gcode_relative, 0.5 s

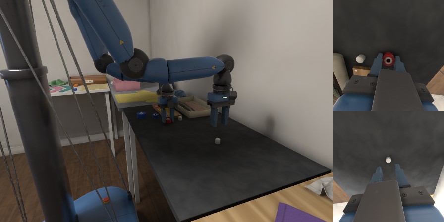R 563 -253 863, 0 0 -100, 100 0 0, 38. L 446 24 790, 0 0 -100, -100 0 0, 35. Base. Camera 135 -847 1151, 31 89 -32, 94 -33 -1

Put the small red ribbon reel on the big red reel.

T2 G91 G1 X1.8 Y9.2 Z45.9 A0.0 B0.0 C0.0 S29.0
